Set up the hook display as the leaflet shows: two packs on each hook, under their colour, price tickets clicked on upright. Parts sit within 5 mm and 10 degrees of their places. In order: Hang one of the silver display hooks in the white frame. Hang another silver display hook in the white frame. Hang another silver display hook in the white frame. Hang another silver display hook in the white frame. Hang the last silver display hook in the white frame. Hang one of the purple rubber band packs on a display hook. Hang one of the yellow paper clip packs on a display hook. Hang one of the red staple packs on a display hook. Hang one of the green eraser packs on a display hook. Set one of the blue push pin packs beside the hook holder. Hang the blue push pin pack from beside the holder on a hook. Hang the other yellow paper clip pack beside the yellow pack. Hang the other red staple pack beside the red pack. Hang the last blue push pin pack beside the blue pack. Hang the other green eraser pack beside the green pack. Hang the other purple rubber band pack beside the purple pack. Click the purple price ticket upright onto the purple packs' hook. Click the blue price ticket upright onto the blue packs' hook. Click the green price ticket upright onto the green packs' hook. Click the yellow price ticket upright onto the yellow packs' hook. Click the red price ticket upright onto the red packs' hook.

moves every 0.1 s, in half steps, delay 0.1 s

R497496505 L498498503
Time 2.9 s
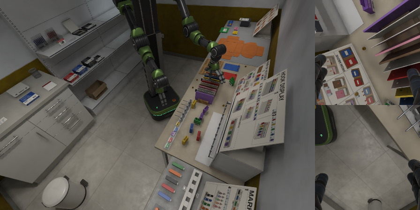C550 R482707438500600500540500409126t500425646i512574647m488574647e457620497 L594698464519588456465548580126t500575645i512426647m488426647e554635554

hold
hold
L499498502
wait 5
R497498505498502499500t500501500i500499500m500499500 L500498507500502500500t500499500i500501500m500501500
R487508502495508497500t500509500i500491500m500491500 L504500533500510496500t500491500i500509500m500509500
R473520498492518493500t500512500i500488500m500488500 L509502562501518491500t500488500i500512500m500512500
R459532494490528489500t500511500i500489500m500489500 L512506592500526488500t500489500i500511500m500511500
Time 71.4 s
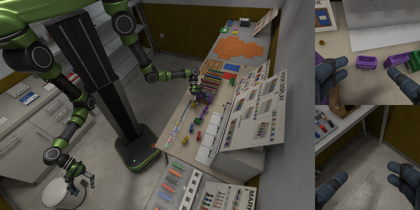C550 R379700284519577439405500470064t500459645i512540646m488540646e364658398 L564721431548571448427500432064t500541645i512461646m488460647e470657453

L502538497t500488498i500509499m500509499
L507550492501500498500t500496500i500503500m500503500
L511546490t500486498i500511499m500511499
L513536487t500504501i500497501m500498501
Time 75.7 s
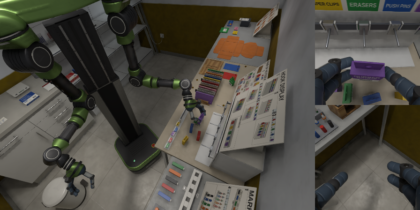C550 R379700284519577439405499470064t500459645i512540646m488540646e364658398 L547702381556571458440500420044t500531645i512469646m488470646e446660448

L438498383498492499500
L438498383498492499500
L438500383498492499500
L443516393498492499500
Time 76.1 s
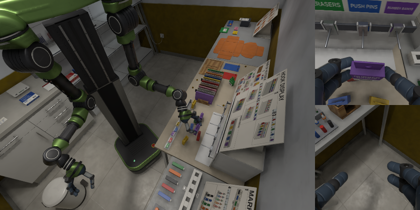C550 R379700284519577439405500470064t500459645i512540646m488540646e364658398 L537702361559571461444501417044t500531645i512469646m488470646e445660450

L455544412498490499500
L479566434499492502500
L513570452499494502500
L538552465
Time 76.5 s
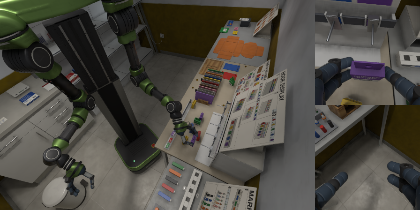C550 R379700284519577439405500470064t500459645i512540646m488540646e364658398 L530710346561571464449500414044t500531645i512469646m488470646e449660447

L544532473
L536516482
L520506491
hold
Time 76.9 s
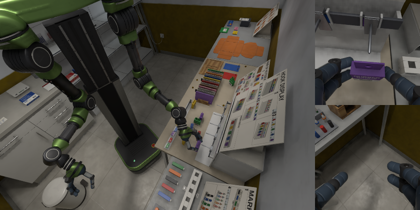C550 R379700284519577439405500470064t500459645i512540646m488540646e364658398 L537716341561571464450500414044t500531645i512469646m488470646e455659440

hold
hold
hold
L507498497501500498500
